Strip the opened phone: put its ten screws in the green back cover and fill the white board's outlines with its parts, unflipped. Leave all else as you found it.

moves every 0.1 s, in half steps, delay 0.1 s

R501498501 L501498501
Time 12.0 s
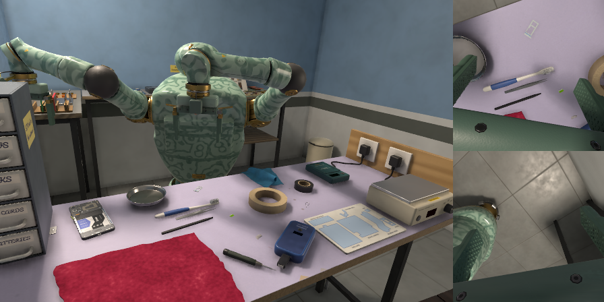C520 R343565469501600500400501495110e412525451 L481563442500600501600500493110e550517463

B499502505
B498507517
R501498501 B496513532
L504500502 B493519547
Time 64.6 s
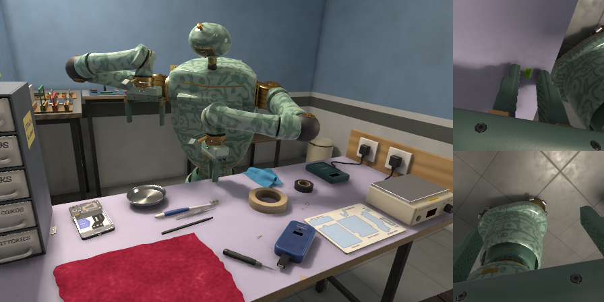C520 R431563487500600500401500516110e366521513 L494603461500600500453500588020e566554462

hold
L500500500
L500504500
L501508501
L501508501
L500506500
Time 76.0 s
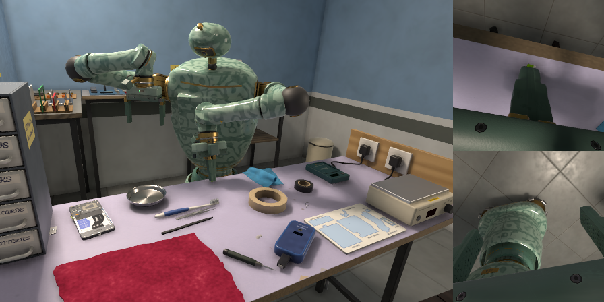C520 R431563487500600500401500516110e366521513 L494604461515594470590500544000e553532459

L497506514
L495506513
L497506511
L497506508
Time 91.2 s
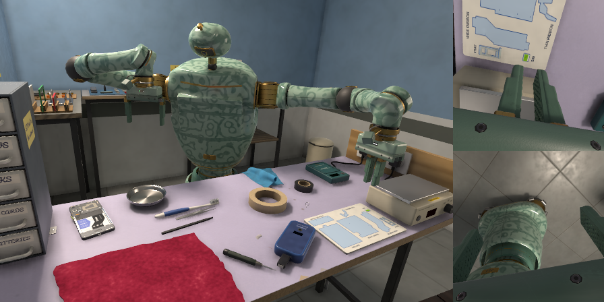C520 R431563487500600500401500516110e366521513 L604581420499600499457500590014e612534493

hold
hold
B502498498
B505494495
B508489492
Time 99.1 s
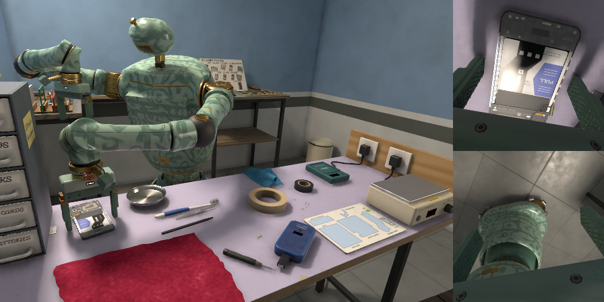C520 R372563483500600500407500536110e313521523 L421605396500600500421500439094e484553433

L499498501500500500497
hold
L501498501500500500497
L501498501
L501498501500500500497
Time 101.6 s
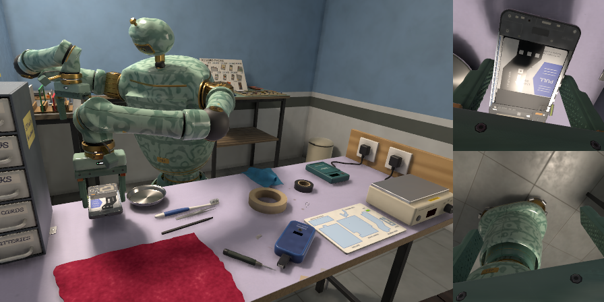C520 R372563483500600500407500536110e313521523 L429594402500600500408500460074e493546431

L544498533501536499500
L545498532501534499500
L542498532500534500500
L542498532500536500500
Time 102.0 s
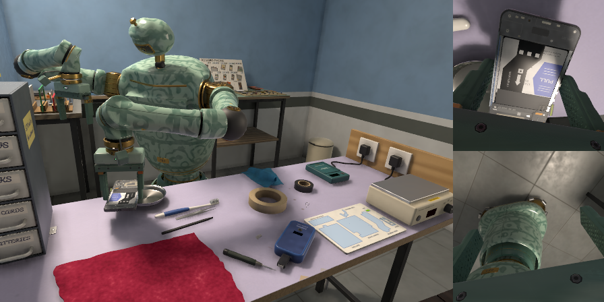C520 R372563483500600500407500536110e313521523 L438593408500600500401500486074e505546432

L544500533501536499500
L544498533501536499500
L542498532500534500500
L542498532500534500500
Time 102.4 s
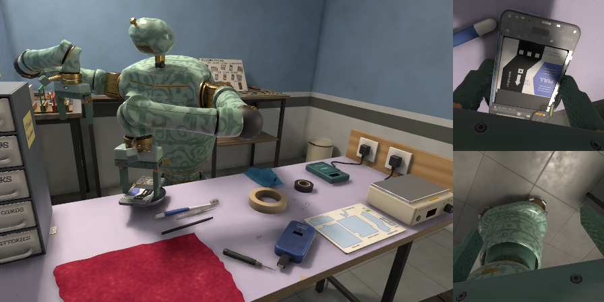C520 R372563483500600500407500536110e313521523 L448593415500600500401500513074e516545434

L542498532501534499500
L542498532501536499500
L542498532501536499500
L542498532500534500500
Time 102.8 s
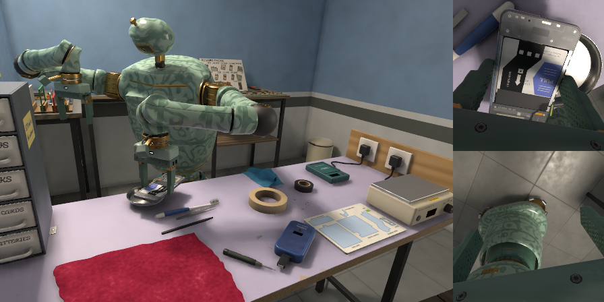C520 R372563483500600500407500536110e313521523 L457594422500600500408500540074e527544437

L542498532500534500500
L544498533501534499500
L542498532501534499500
L542496532500534500500
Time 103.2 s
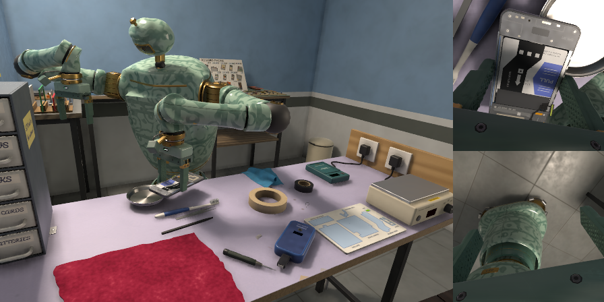C520 R372563483500600500407500536110e313521523 L467594428500600500422500562074e537542443

L542496532500534500500
L542498532501536499500
L542500532500536497500
L542504532499534499500
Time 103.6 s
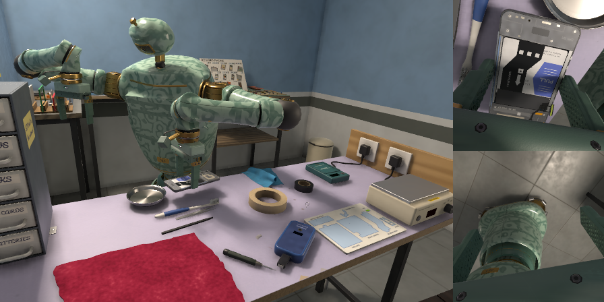C520 R372563483500600500407500536110e313521523 L476593435500600500441500581074e546541449

L541508530500532500500
L534522526501528499500
L526536520501524499500
L518536514501518499500
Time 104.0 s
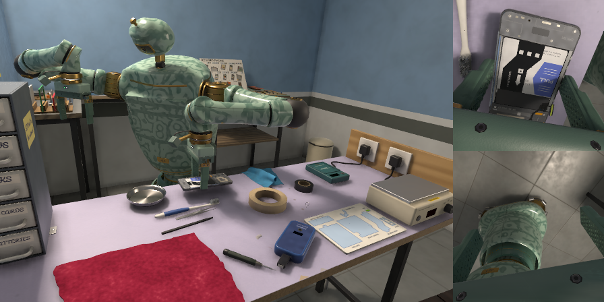C520 R372563484500600500407500536110e313521523 L484597441500600500462500592074e554541457

L511528506500510500500
L506516503500504500500
hold
hold
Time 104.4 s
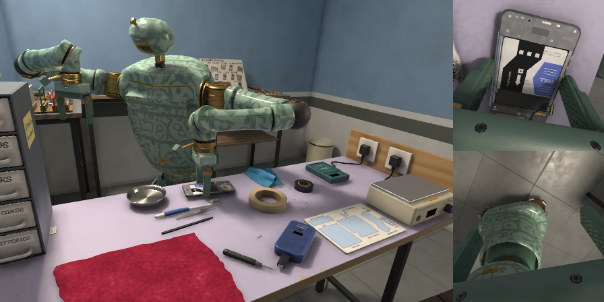C520 R372563483500600500407500536110e313521523 L486603442500600500469500595074e557543460

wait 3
L499500501
L499504501
L501506501
L501506501
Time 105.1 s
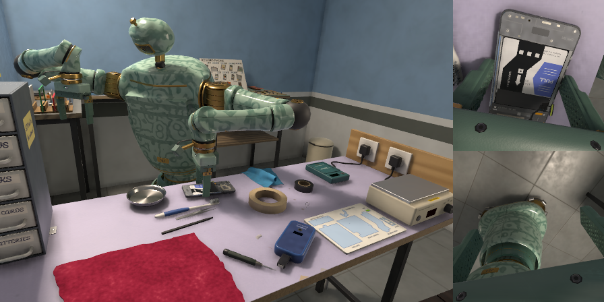C520 R372563483500600500407500536110e313521523 L486603442500600500468500595074e556543460

L501506501
L500498500
hold
hold
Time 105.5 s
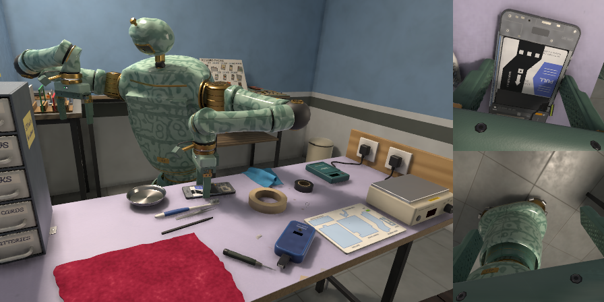C520 R372563484500600500407500536110e313521523 L486604442500600501468499595074e556543460

hold
hold
hold
L501498501500500500512
hold
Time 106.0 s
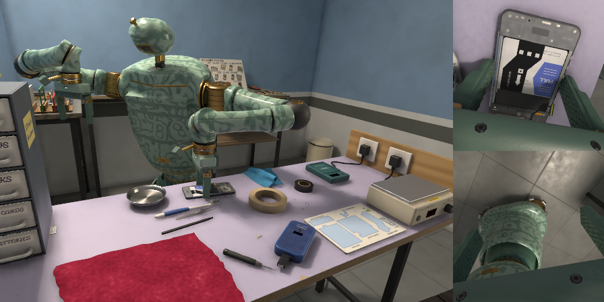C520 R372563483500600500407500536110e313521523 L486604442500600500468500595074e556543460

hold
hold
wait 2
L499480501
L499460501
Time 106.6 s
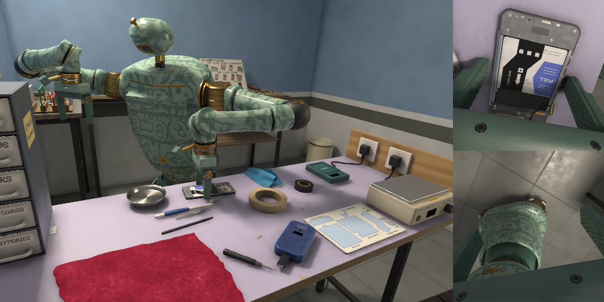C520 R372563483500600500407500536110e313521523 L486604442500600500468500595086e557543460

L500446503
L500442503
L500452500
L500466500
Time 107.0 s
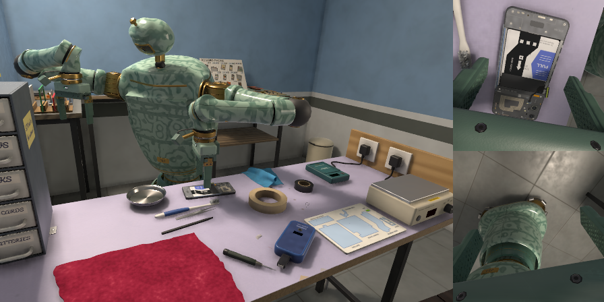C520 R372563484500600500407500536110e313521523 L486594442500600500468500595086e557541460

L501482501
hold
hold
hold
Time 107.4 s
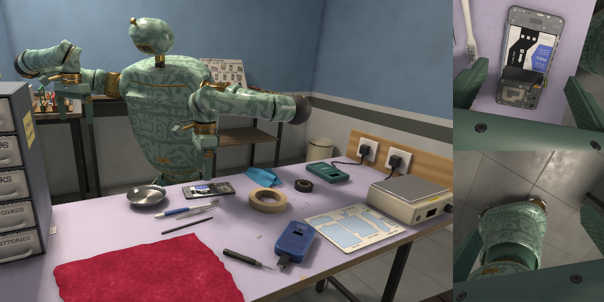C520 R372563483500600500407500536110e313521523 L486589442500600500468500595086e557539460

L523496484500508500518
L553494466499518499500
L573492452499524499500
L583490446500528500500
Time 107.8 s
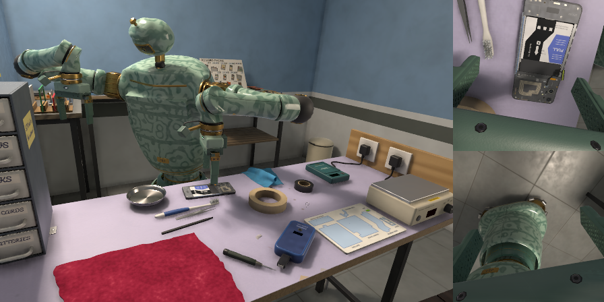C520 R372563483500600500407500536110e313521523 L494588437500600500477500597104e559539463

L588488442500528500500
L585490444499526499500
L567492455499522499500
L545494470499516499500
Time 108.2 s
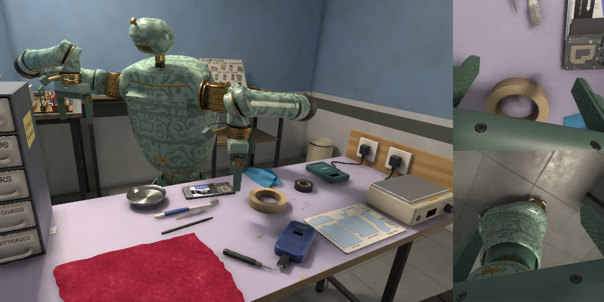C520 R372563483500600500407500536110e313521523 L511586424500600501497499600104e565539472

L523496484
L507498496499502499500
hold
hold
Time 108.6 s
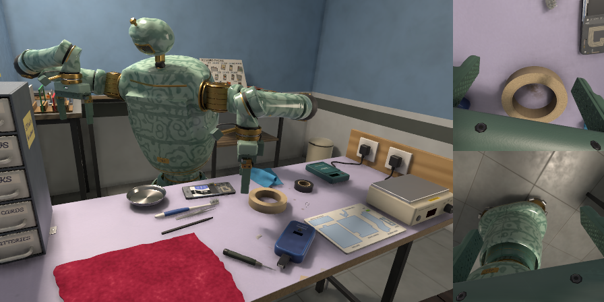C520 R372563483500600500407500536110e313521523 L516586421500600500502500600104e566539473

hold
B502501498
L501498501 B504503494
B507504490
B510506486
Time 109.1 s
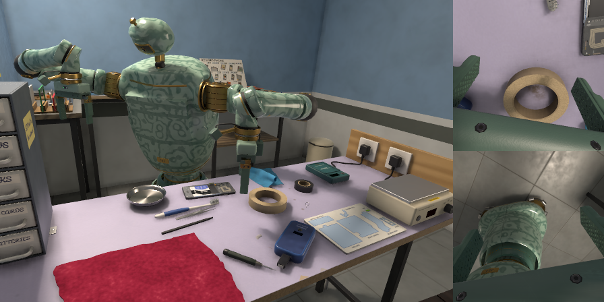C520 R371563483500600500407500536110e313521523 L515586420500600500503500600104e565539472

B513508483
B515509479
B517510476
B520511473
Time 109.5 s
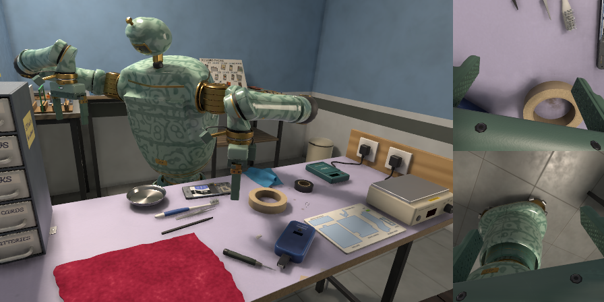C520 R369563481500600500409500541110e312521524 L509586411500600500508500600104e561539460

B522513471
B523514469
B523514468
B524513467
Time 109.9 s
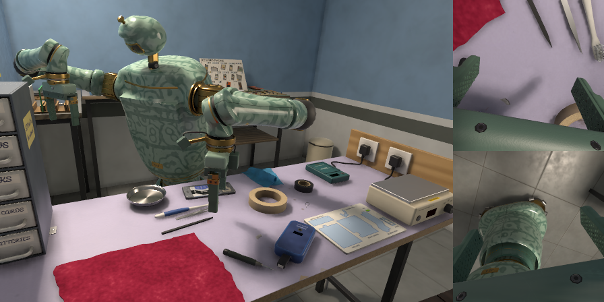C520 R363563478500600500413500549110e311521526 L496586395500600500517500599104e553539440

B525514466
B525514466
B524514467
B523513469
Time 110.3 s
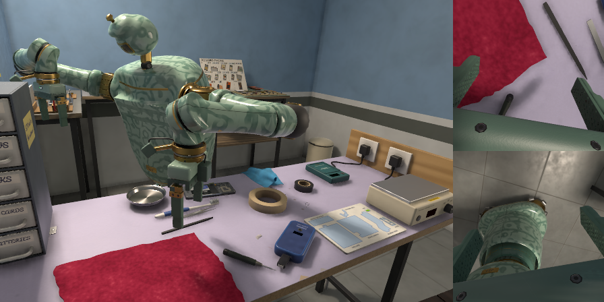C520 R357563475500600500418500558110e309521528 L480586379500600500527500596104e542539418

B522513470
B520512472
B518511475
B516510478
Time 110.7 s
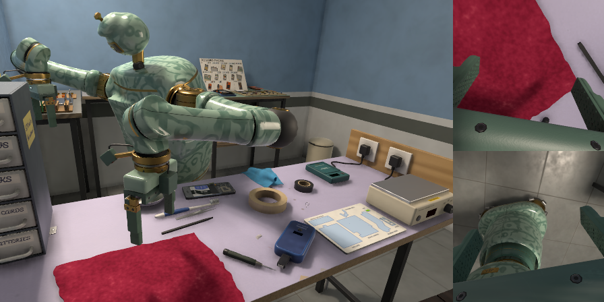C520 R351563473500600500424500565110e308521530 L465586367500600500536500593104e530539399

B514508481
B511506485
B508505489
B506504493
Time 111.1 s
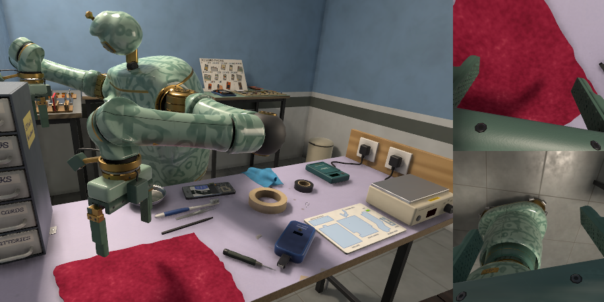C520 R347563473500600500428500569110e308521532 L455586359500600500541500591104e521539388

B503502496
hold
hold
hold
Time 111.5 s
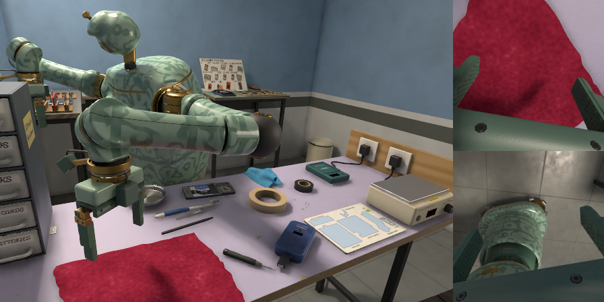C520 R346563472500600500429500570110e308521532 L452586357500600500543500590104e519539385

hold
L500500500
hold
hold
L485500481
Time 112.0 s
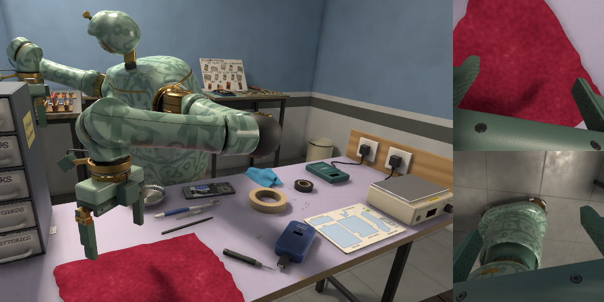C520 R346563472500600500429500570110e308521532 L452586357500600500543500591104e519539385

L468502459
L456502446
L452502438
L449502438
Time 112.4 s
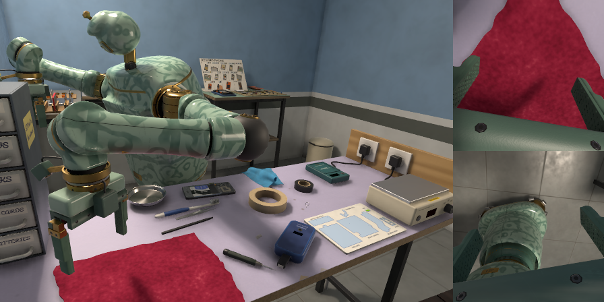C520 R346563472500600500429500570110e308521532 L444586348500600500543499590104e512539380

L446502441
L442502445
L436502450
L431502457
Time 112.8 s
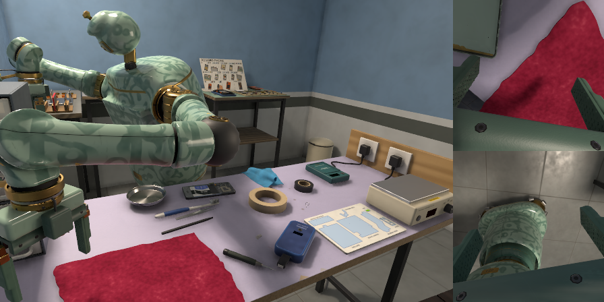C520 R346563472500600500429500570110e308521532 L432587336500600501542499591104e497539372

L428502463
L428500465
L429500467
L442500475
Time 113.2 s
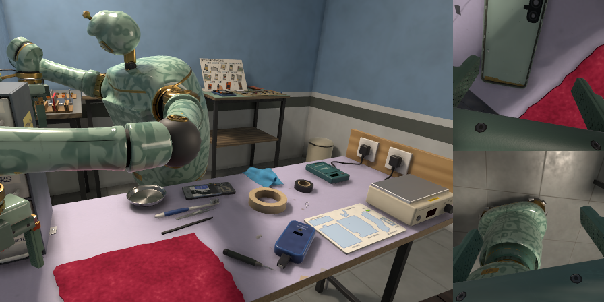C520 R346563472500600500429500570110e308521532 L416588328501600501542499591104e479539368

L457500482
L478498490
hold
hold
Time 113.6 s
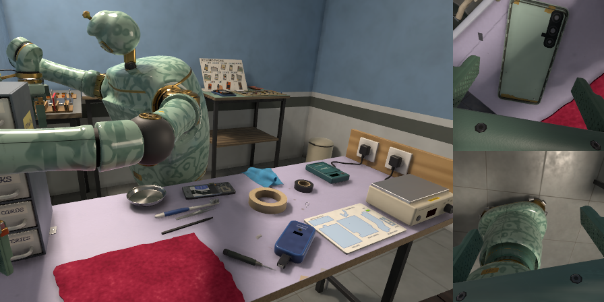C520 R346563472500600500429500570110e308521532 L408589324500600500542500591104e467539368

hold
L504518499500498500494
L507540496
L510554496
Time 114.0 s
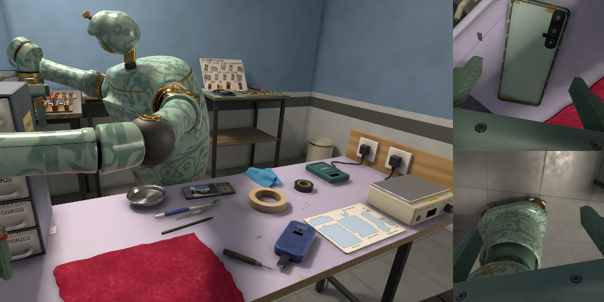C520 R346563472500600500429500570110e308521532 L409591324500600500542500591098e467539368

L509556498499498501500
L504546499
L503532500
L500516500
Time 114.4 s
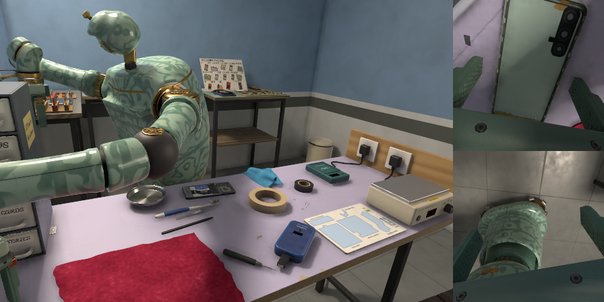C520 R346563472500600500429500570110e308521532 L410602323500600500541500591098e468545368

hold
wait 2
L501500501
L501504501
L501506501
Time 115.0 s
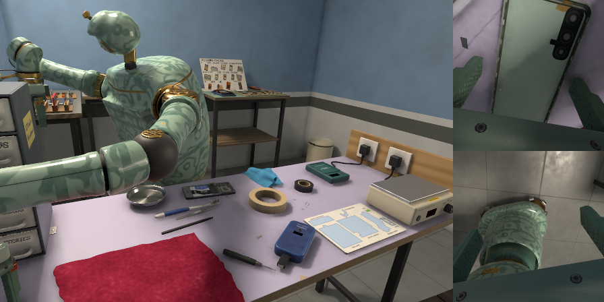C520 R346563472500600500429500570110e308521532 L410604323500600500541501591098e468546368

L500508500
L500508500
L501498501
hold
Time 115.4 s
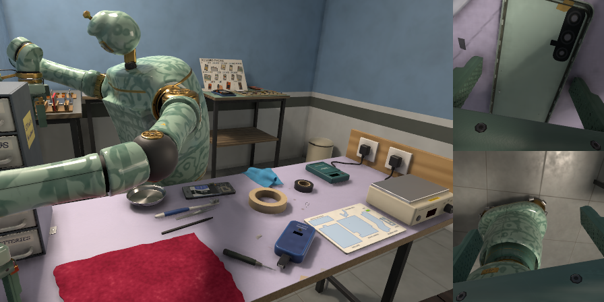C520 R346563473500600500429500570110e308521532 L410605324500600500541500591098e468547368

L500498500
hold
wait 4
L501496501
hold
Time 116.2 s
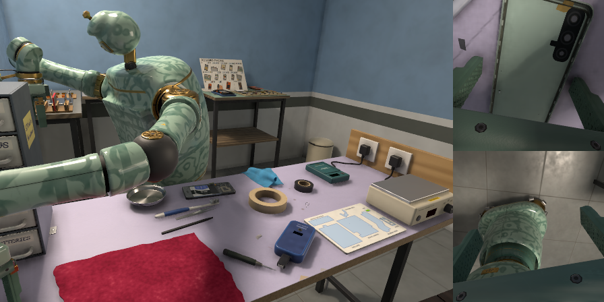C520 R346563472500600500429500570110e308521532 L410605324500600500541501591098e468547368

hold
hold
L500500500500500500497
hold
L500498500500500500497
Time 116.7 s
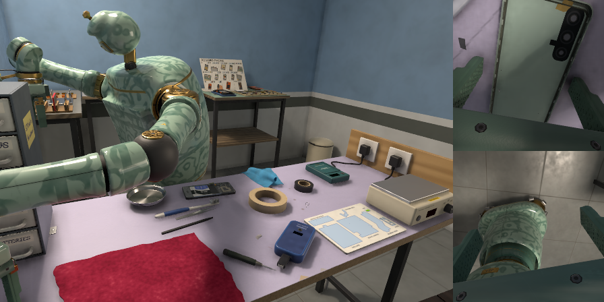C520 R346563472500600500429500570110e308521532 L410605324500600500541500591095e468547368

L501498501
L501498501500500500497
hold
L500498500500500500497
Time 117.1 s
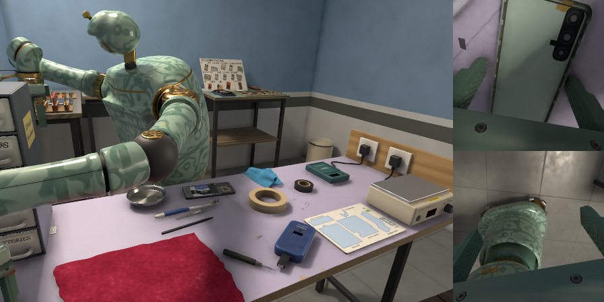C520 R346563472500600500429500570110e308521532 L410605324500600500541500591089e468547368

hold
L501498501500500500497
hold
L501500501500500500497
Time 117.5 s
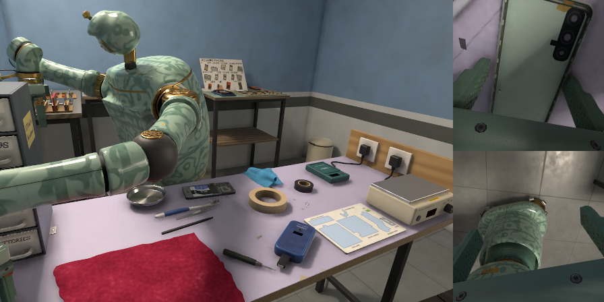C520 R346563472500600500429500570110e308521532 L410605324500600500541500591083e468547368

hold
L500498500500500500497
hold
L500498500500500500497
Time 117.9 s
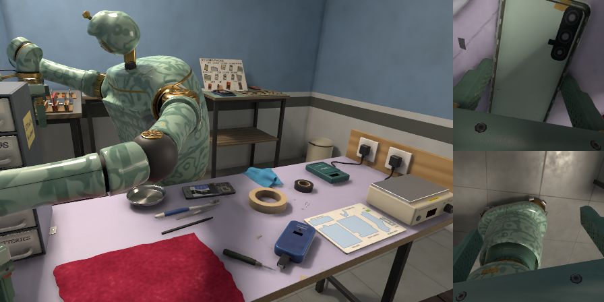C520 R346563472500600500429500570110e308521532 L410605324500600500541500591077e468547368

hold
hold
L501498501
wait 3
L503476503
L507454505
L522448510
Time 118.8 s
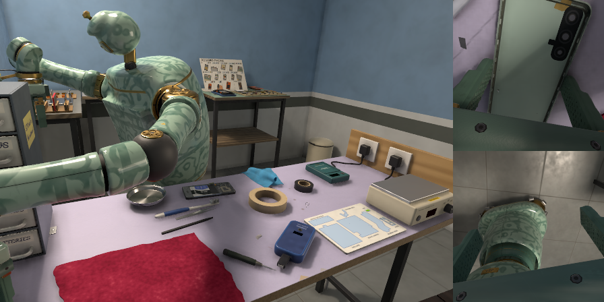C520 R346563472500600500429500570110e308521532 L410603324500600500541500591077e468546368

L535454514
L535466514
L526480511
L518490508
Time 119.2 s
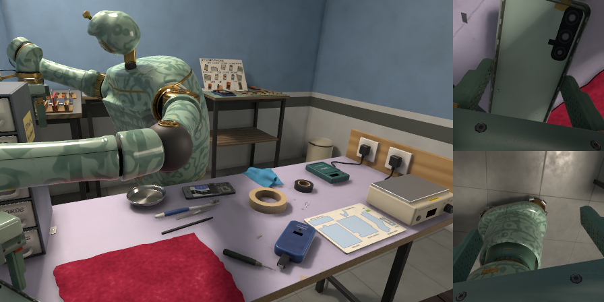C520 R346563472500600500429500570110e308521532 L416593326500600499541501591077e476541368

L515492508
L524488511
L537484517
L551484526501496501500
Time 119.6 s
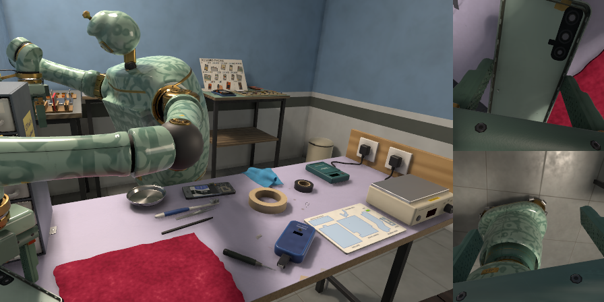C520 R346563472500600500429500570110e308521532 L421591328500600500541500591077e481540368

L564484534503494500500
L572488540501490499500
L574490543500488500500
L574492546500486500500
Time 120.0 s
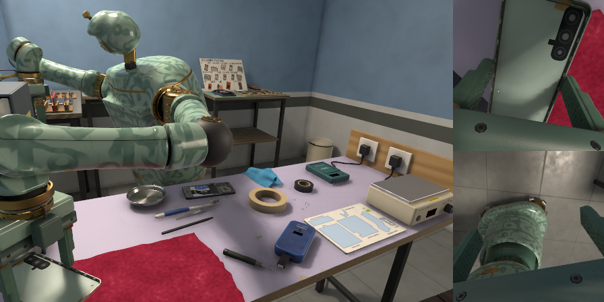C520 R346563472500600500429500570110e308521532 L434588334500600500537500593077e496540372

L574494546503486500500
L576496545503486500500
L576496545501486499500
L569494543501488499500
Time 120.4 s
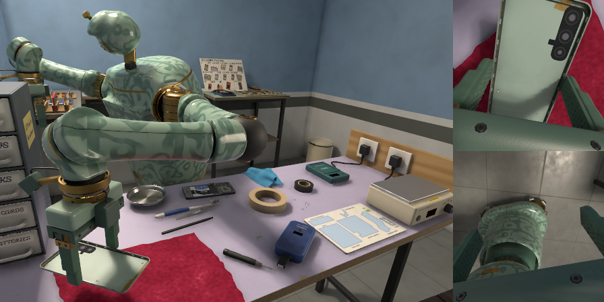C520 R346563472500600500429500570110e308521532 L450587344500600500527500596077e513540380

L561494537500490500500
L547496528500492500500
L532498520501494499500
L515500511501496499500
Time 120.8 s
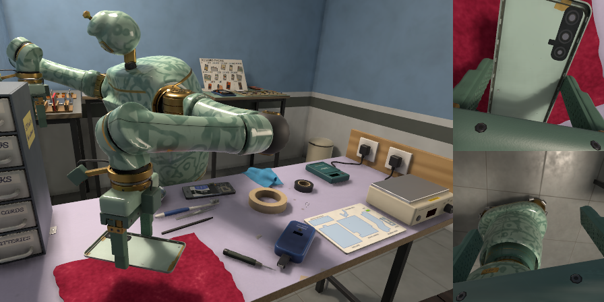C520 R346563472500600500429500570110e308521532 L463586351500600500519500598077e525539390

hold
hold
L500498500
B500500501
B497501508
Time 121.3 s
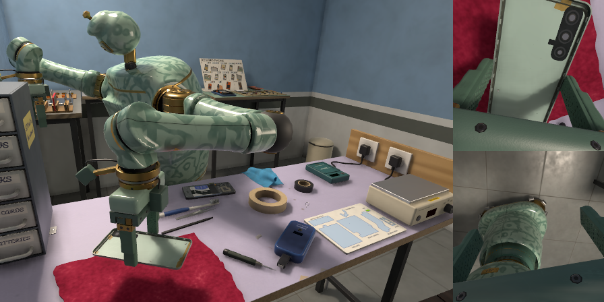C520 R346563472500600500429500570110e308521532 L465586352500600500518500598077e526539391

B491502521
B484504536
B479505550
B475506560
